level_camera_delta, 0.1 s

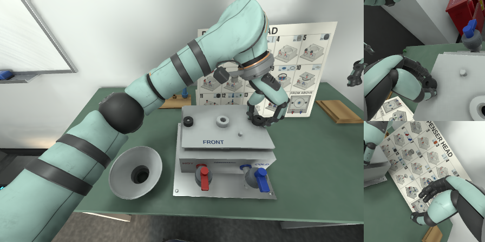R 359 167 218, 0 100 0, -28 0 96, 31, tips 13 17 104, 20 61 105, 6 61 105. L 179 252 219, -1 100 0, -84 0 55, 18, tips 13 -23 104, 20 -55 105, 5 -54 105. Base. Camera 388, -4 75 66, 100 6 0

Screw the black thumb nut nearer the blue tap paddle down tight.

R500500500t500500500i500500500m500500500 L500500500500532499485t500497499i500502499m500502499 B500500500
